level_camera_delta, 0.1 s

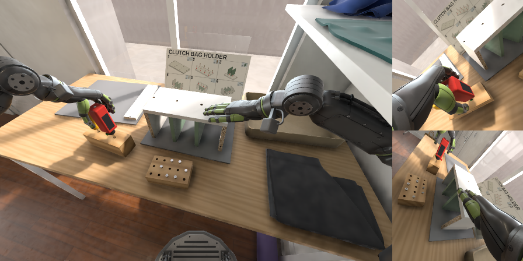R 111 353 323, -9 99 7, -77 -12 63, 29, tips 55 104 75, 27 143 97, 4 153 102, -18 145 98, -40 120 88. L -330 342 380, 1 100 -1, -37 -1 -93, 70, tips 15 -4 124, 21 -89 126, 4 -89 125, -12 -90 121, -27 -92 108. Base. Head 0 47. Camera 524, 0 73 68, 100 0 0

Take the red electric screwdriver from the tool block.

Rt500500500m500500500r500499500l499502497 L500515500500500500501t500500500i500500500r500500500l500500500 B500500500 E499500
